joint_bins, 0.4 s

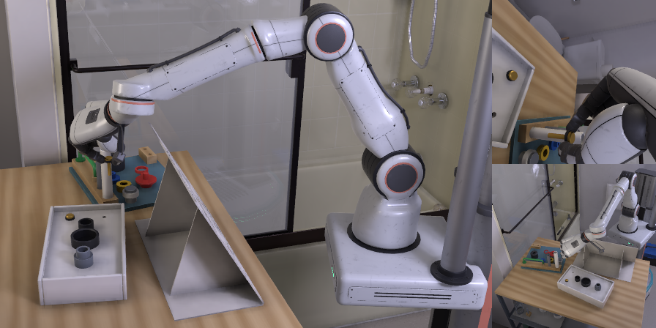R joints -8 24 90 -75 61 23, 723 -89 180, -15 -60 -78, 98 -22 -1, 7, tips 22 45 176, 23 83 178, 9 63 89, -14 60 79, -31 59 72. Torso joints 462. Base. Camera 402 1439 886, -1 -91 -42, -100 -1 4

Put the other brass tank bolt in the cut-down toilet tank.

110 148 126 117 135 153 0 128 128 128 128 128 128 128 128 128 128 128 128 128 128 128 128 128 128 128
